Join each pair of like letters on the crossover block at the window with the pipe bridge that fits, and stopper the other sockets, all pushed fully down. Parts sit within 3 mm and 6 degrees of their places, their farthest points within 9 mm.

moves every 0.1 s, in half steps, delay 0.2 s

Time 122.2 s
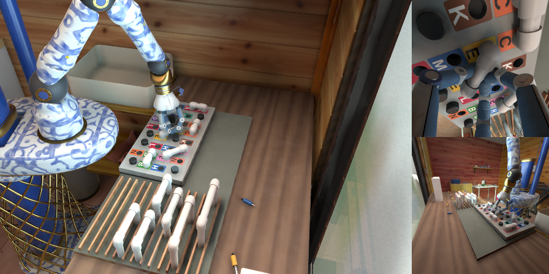C541 R475714509513597478545474415013t500481644i506510641m495511641e434585494

Rt500489502i521507504m479507504
Rt500497501i510501502m489500502
Rt500501500i502498500m497497500
R502496500t500497500i501500500m498499500
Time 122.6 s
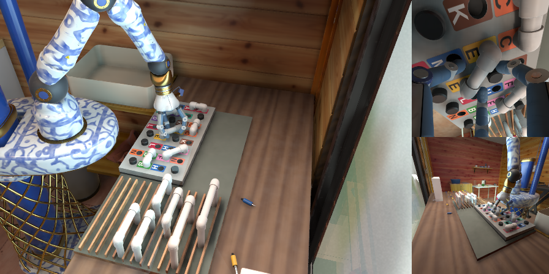C541 R475715509513597477545474415053t500466647i530519647m472519647e434585494

R500478498t500495500i502501500m497501500
R497458492i503502500m497502500e468478476
R493442466502494502500t500497500e447466462
R489436437504486504500e424458456
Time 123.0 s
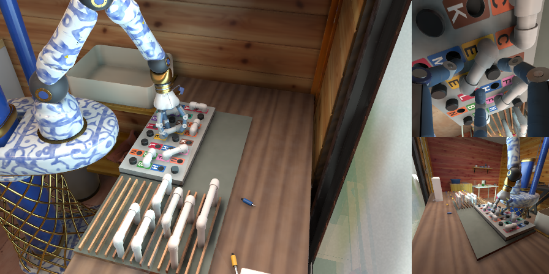C541 R475711509513597477545474415057t500464647i532518647m468518647e433584493

R484444417504482504500e419460458
R483456407504480504500
R490468402504480506500
R496474400504478506500
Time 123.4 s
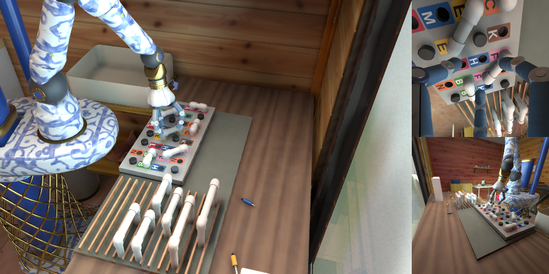C541 R472699494514597482554477419061t500462647i534519647m467519647e418576485

R492480398504478506500
R484484397504478506500
R474490398504478506500
R468492400502478506500
